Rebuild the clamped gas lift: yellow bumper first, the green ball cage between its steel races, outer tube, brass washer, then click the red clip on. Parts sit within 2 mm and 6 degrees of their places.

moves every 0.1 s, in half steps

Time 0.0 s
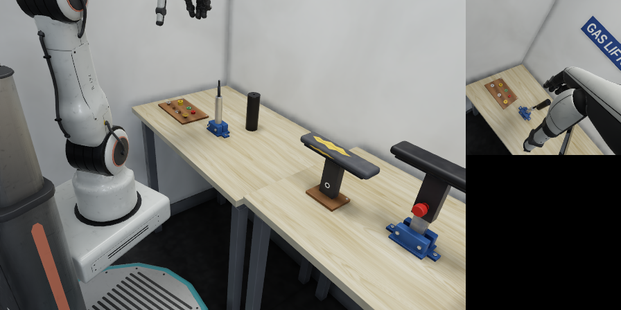C533 R460565544500600500556500583136t521485675i530648677m506649678r482650673l460647646e422531418

R501498497
Ri499500500m500498500
Ri497500500m500473498r500485502l500497502
Ri494500500m501437479r501441491l502469509
R500500500i493500499m502425446r502417458l509424494
Rm503448440r503433425l510416453
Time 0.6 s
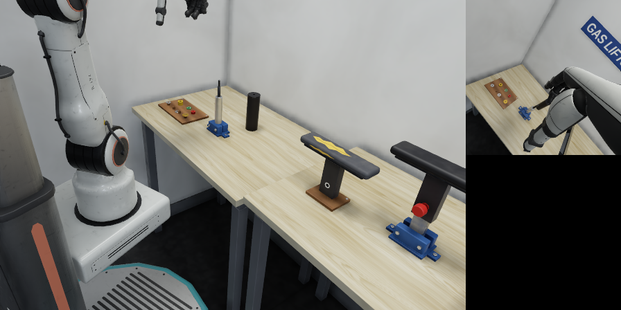C533 R460565544500600500556500583108t521484675i524647677m507581651r483585658l464604654e422531418

Rm502480460r502472437l506450436
Rm501496486l501488454
Rm500499492l500502481
Ri500501500m500500493r500500497
R501506502t500506501i500496500m500500495l501501496
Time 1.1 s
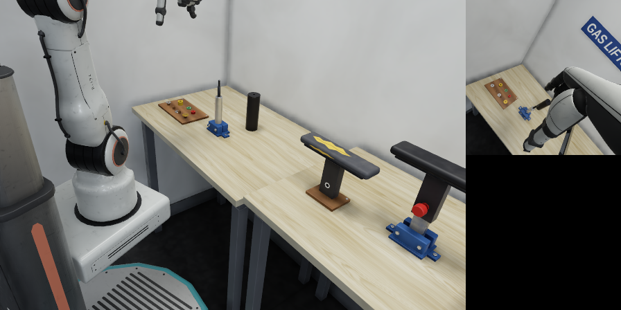C533 R460565544500600500556500583097t521484675i522643678m509562607r485557595l469555587e422531418

R499516511t500511501i500490500
R497530524500502500500t500514501i500488500
R497542535t500513500i500489500
R494554544502504499500t500512500i500488500
R491566554502506499500t500512500i500489500
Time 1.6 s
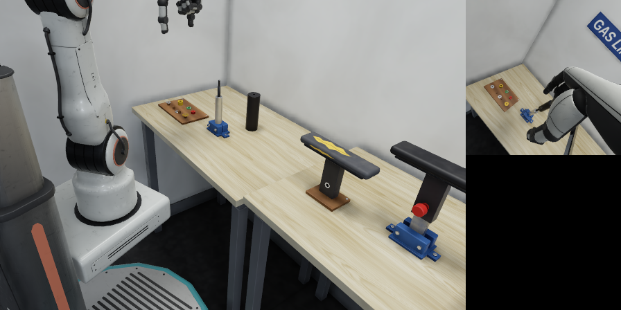C533 R459574551500600500558500582068t522504677i522625678m509562605r486557593l470555585e423531423

R491574560502506499500t500512500i500489500
R492578564502506499500t500511500i500488494
R492580564504508499500t500509498i500488488
R490582565504508499500t500509492i501489480
R491578562504508499500t501510484i502490485
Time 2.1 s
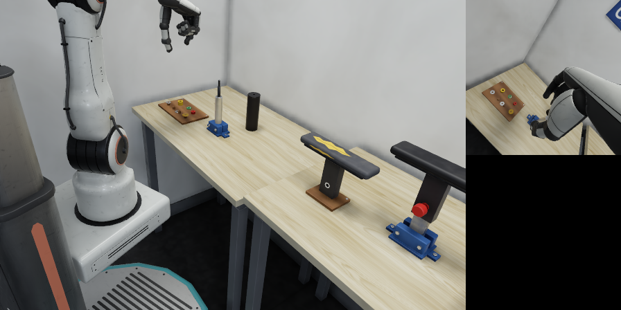C533 R457595569501600500563499578039t522522674i522604664m509562605r486557593l470555585e426531438

R492578564504508499500t500506488i501497492
R492578564504508499500t500504490i501497498
R492582564504506499500t501506492i500497500
R491582562504506499500t501505494
R492580559504508499500t501503497
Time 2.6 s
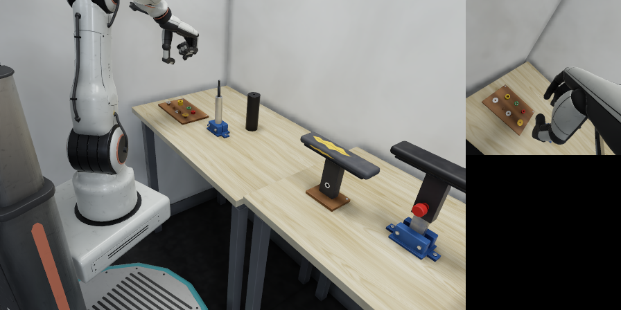C533 R454617587502600501568498573025t523533655i524597657m509562605r486557593l470555585e427535457

R492580559504508499500t500502499
R491580560504506499500t500502500
R492582559504508499500t500502500i500499500
R494582559504508499500t501502500i500500499
R493580555504506499500i500500499
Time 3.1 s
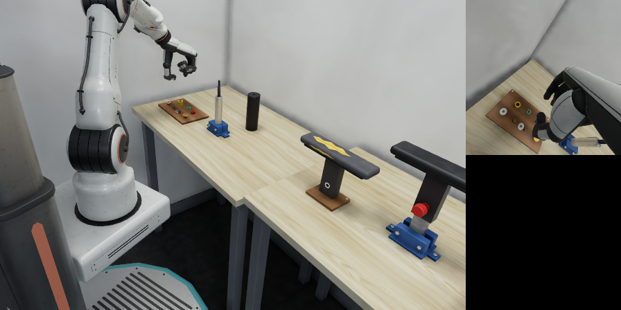C533 R452640603503600501573497568022t523536655i524596656m509562605r486557593l470555585e426545478

R492582553504506499500i500501500
R494574544i500500501
R496562531504502499500
R499538517
R500522506
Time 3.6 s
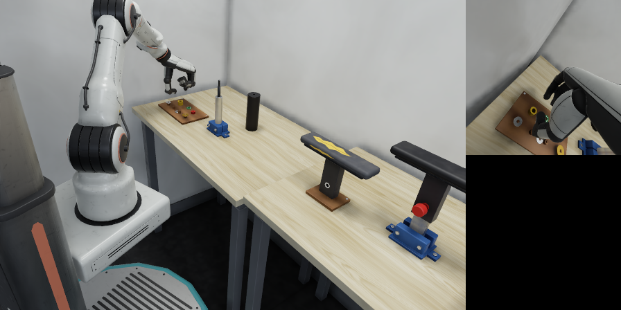C533 R451659614503600502575496566021t524537655i524597657m509562605r486557593l470555585e425556492

R501506502
hold
R501498497
hold
hold
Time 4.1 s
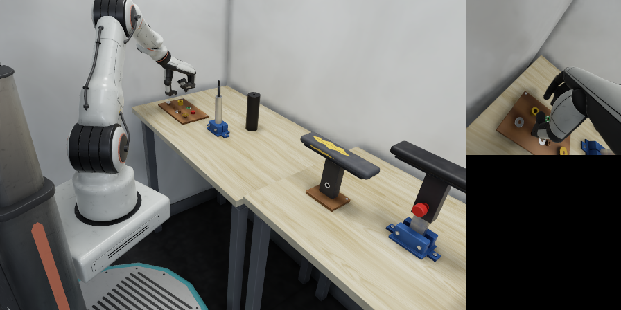C533 R451660614503600503575496566021t524537655i524597657m509562605r486557593l470555585e425556492

hold
R501496497
R501494496
hold
R501496497
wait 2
R501510497
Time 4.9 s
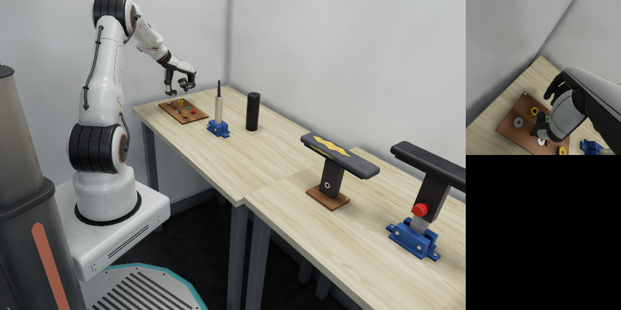C533 R451660614503600503575496566021t524537655i524597657m509562605r486557593l470555585e425556492

R501524497
R501534497
R499532498
R499530498
R501526497
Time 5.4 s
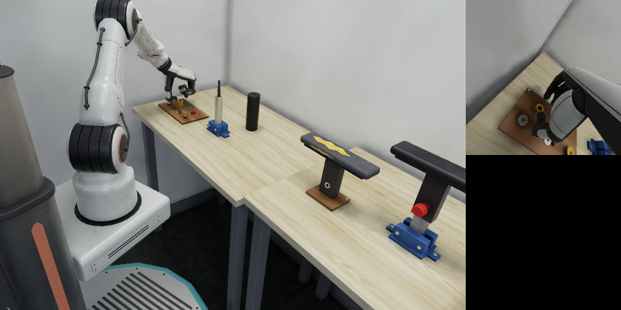C533 R451668614503600503575496566021t524537655i524597657m509562605r486557593l470555585e425559494

R501520497
R501512497
hold
hold
hold
R499500498
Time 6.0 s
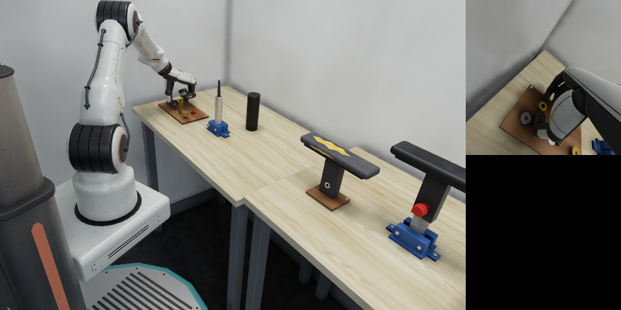C533 R451671614503600503575496566021t524537655i524597657m509562605r486557593l470555585e425560496

R499504498
R499506498
R501506497
R501504497
R501504497
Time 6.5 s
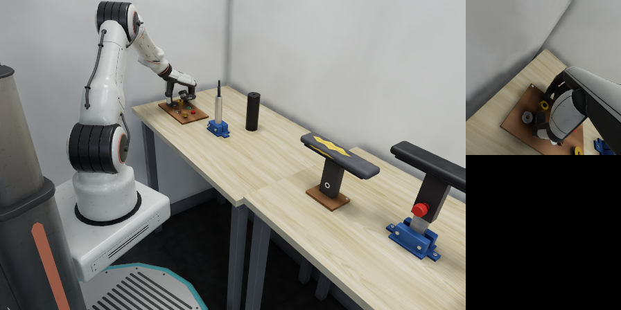C533 R451673614503600503575496566021t524537655i524597657m509562605r486557593l470555585e425561496

R499506498
R499506498
R501498497
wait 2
R499498498
hold
Rt500500501
Rt500503501i500496500
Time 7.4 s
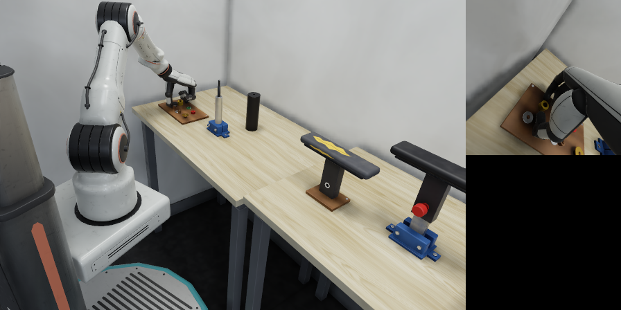C533 R451674614503600503575496566021t524537654i524597657m509562605r486557593l470555585e425561496

R501496497t500505500i500495499
R501494497i501494500
Ri501495500
Ri500495500
Rt500502500i500495500
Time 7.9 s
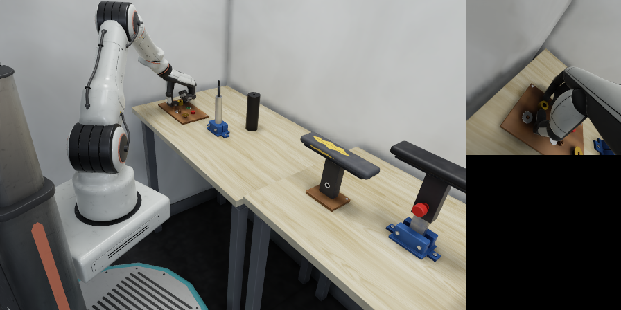C533 R451673614503600503575496566012t524542654i525589657m509562605r486557593l470555585e425561496

Rt500503500i500495500
Rt500504500i501494500
Rt500504500i501494499
Rt500499500i500499499
Rt501502499i501497498m500500499r500501499l500500498
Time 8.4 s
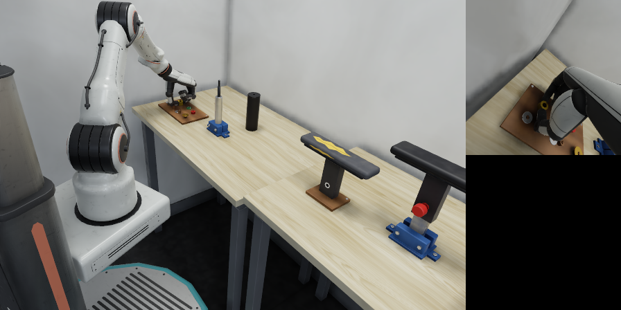C533 R451673614503600503575496566007t524545655i525584657m509561605r486557593l470555585e425561496

Rt501505497i501495497m500500495r500500496l501500496
Rt501507497i501493497r500500496l501501496
Rm500500495r500500496l501501496
Rt501508498i501493497m500500496r500501496l501501496
Rm500500496r500501496
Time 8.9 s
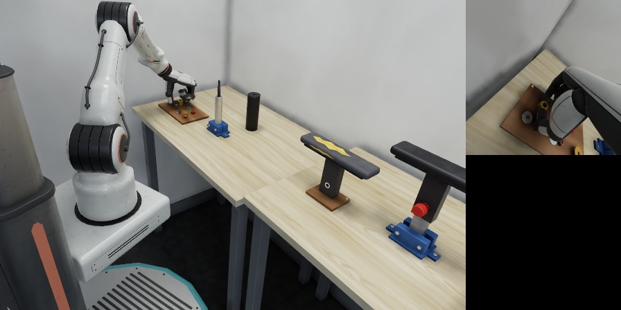C533 R451673614503600503575496566006t524545654i526583656m509562598r486557587l470557579e425561496

Rm500500496r500501496l501501497
R499496498t501508497i501492497m500500496r500501496l500501497
R499488498m500500496r500501496l500501497
R501480497m500501496r500501497l500501497
R503474497t501509497i502491496m500501497r500502497
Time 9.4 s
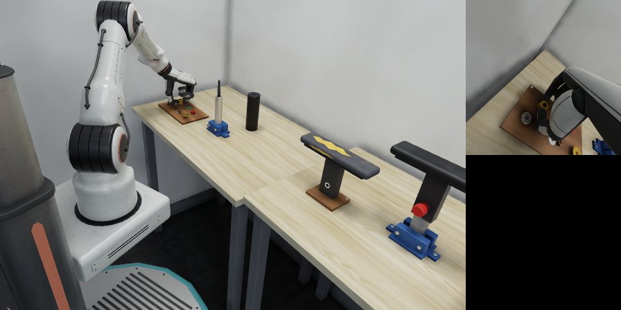C533 R451671614504600503575495566005t524546654i525583657m509562592r486558581l469558574e425560495

R508470491
R520456477m500501498r499502499l500501499
R531440460
R542432448
R545428441
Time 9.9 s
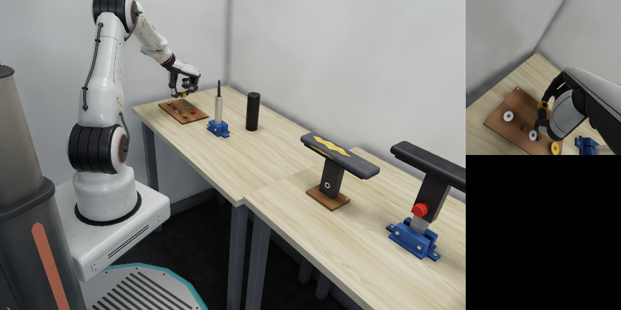C533 R457659607504600503575495566006t524546654i526583657m509564589r486561580l469560572e428551486

R549430437
R551428437
R551430437
R551432437498502501500
R552432436
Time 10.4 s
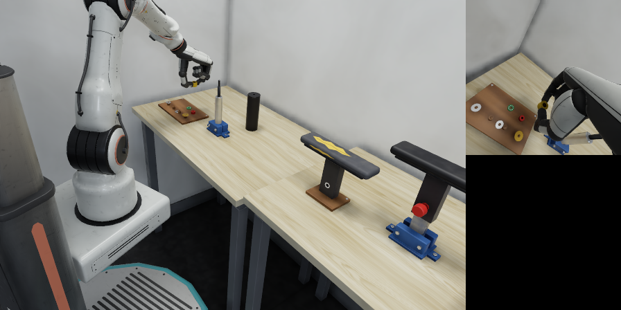C533 R470640590503600504575495566006t524546654i526583657m509564589r486561580l469560572e431539468

R552434436
R552434434
R554436434
R555436431
R555442431
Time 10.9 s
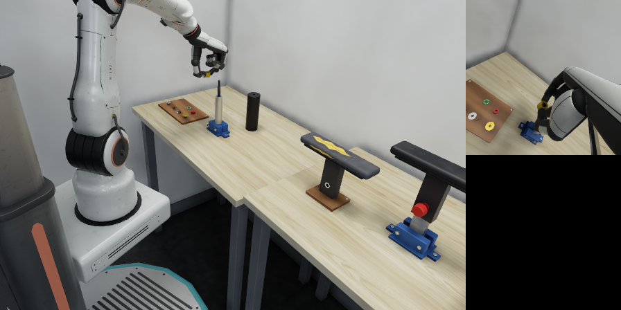C533 R484623573503600504576495565006t524546654i526583657m509564589r486561580l469560572e431533450

R553450432
R547462440
R534480457
R521496474
R509506489
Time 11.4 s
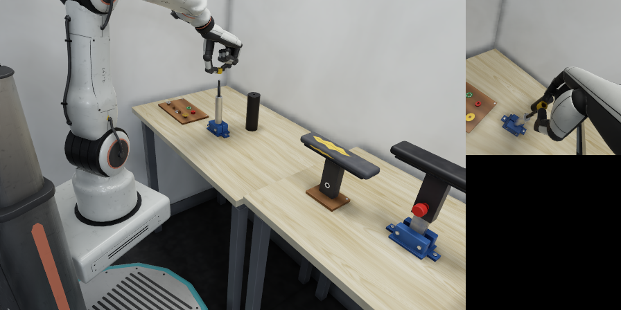C533 R495616560503600503576496565006t524546654i526583657m509564589r486561580l469560572e430531440

R503508495
hold
hold
hold
hold
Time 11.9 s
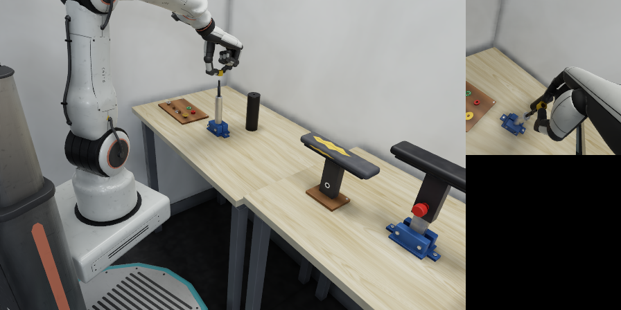C533 R495617559503600503576496565006t524546654i526583657m509564589r486561580l469560572e430531440

hold
R499508498
R499518498
R499528496
R499530496
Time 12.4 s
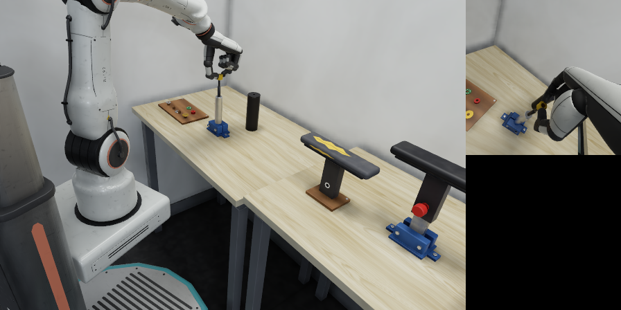C533 R495621559503600503576496565006t524546654i526583657m509564589r486561580l469560572e430531441

R499530496
R499528498
R499520498
R499516498
R499514498
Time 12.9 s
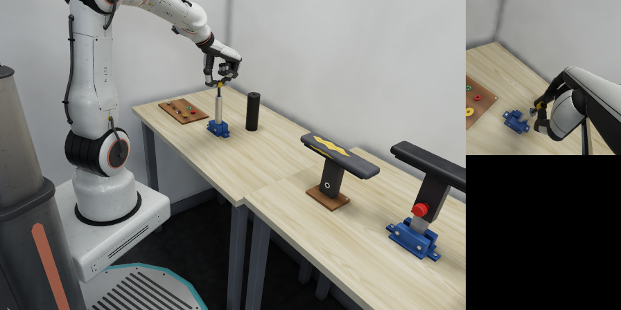C533 R495628559503600503576496565006t524546654i526583657m509564589r486561580l469560572e431532443

R499516498
R501522497
R501526497t502509496i501492496r500501499
R499528498
R499526498
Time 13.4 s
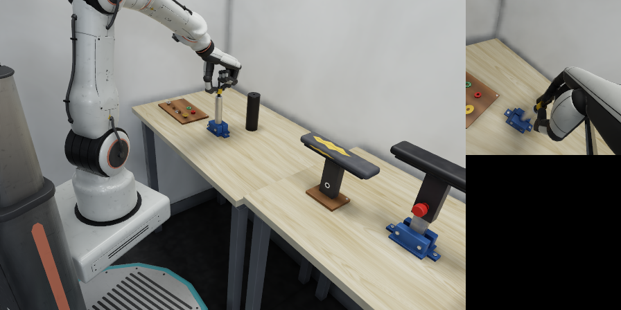C533 R495635559503600503576496565006t525546654i526583657m509564589r486561579l469560572e432532445

R500518500
R502510499
R499506498
R499506498
hold
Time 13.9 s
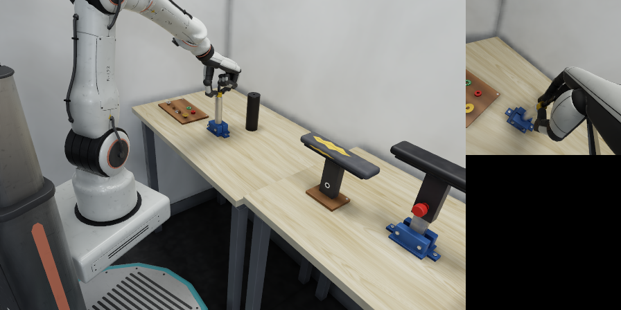C533 R495637559503600503576496565006t525546654i526583656m509564589r486561579l469560572e432532446

hold
Rt501507498i501494498
Rt500502499i500498499
Rt500499500i500501500
Rt500499500
Rt500498500i500502500
Rt500498500i500502500
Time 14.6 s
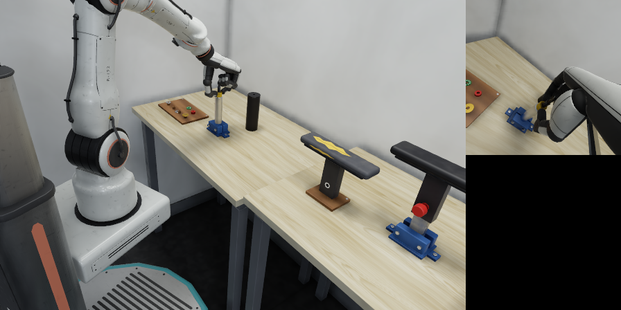C533 R495638559503600503576496565009t525544654i525585657m509564589r486561579l469560572e432532446

Rt500497500i499503500
Rt500498500i499503500m500500502r500499501l500499501
Rt500501500i500503500m500499508r500498506l501498505
Rt500502500i500502500m500499508r500498505l500498504
Rm500500509r500498509l501498507
